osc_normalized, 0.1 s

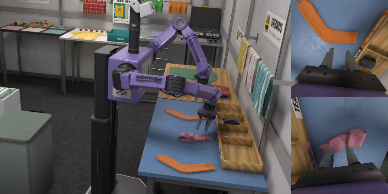R 491 -58 872, -18 -5 -98, -94 -30 19, 40. L 444 196 932, 0 0 -100, 93 37 0, 38. Base. Camera 574 -1768 1709, -22 90 -37, 96 26 6

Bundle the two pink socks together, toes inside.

[0.034, 0.017, -0.009, 0.013, -0.041, 0.053, 0.15, 0.000, 0.000, 0.000, 0.000, 0.000, 0.000, 0.20, 0.000, 0.000, 0.000]
